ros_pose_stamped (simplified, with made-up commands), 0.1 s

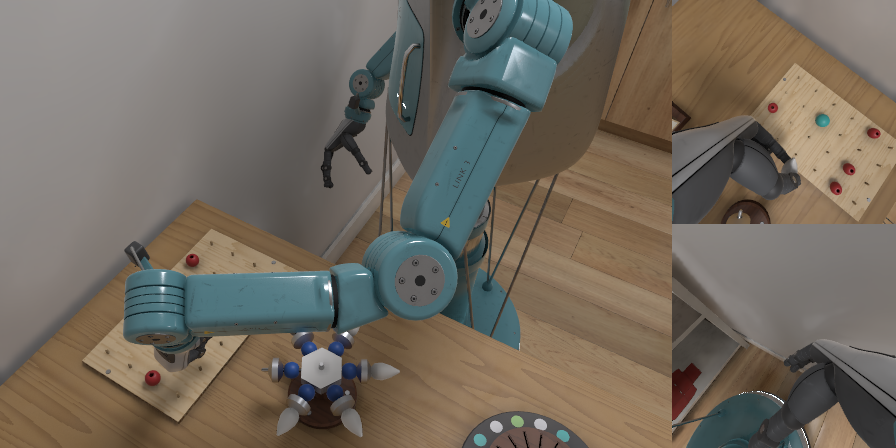R 195 -227 562, -16 77 -61, 78 -28 -56, 96, tips 15 -12 123, 21 106 124, 4 106 125. L 458 362 851, -47 -64 -60, -53 -34 78, 8, tips 15 -30 124, 15 -61 125, 7 -45 62. Base. Camera 333 858 1598, -7 -67 -74, -99 10 0
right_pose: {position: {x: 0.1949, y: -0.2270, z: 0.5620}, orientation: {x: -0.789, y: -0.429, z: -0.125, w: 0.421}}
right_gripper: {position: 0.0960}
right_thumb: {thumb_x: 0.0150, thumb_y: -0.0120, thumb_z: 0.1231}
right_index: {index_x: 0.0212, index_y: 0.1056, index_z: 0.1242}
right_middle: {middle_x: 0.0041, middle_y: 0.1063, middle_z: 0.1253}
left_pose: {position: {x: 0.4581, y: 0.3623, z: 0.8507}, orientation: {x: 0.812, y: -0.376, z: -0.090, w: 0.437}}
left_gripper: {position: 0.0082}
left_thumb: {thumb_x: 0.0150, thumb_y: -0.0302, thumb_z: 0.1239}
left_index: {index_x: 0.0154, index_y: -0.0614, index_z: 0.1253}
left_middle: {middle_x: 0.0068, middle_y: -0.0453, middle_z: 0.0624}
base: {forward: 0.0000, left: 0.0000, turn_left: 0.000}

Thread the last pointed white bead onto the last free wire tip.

left_pose: {position: {x: 0.4461, y: 0.3828, z: 0.8503}, orientation: {x: 0.825, y: -0.321, z: -0.154, w: 0.438}}
left_gripper: {position: 0.0000}
left_thumb: {thumb_x: 0.0160, thumb_y: -0.0410, thumb_z: 0.1210}
left_index: {index_x: 0.0164, index_y: -0.0514, index_z: 0.1223}
left_middle: {middle_x: 0.0068, middle_y: -0.0454, middle_z: 0.0623}
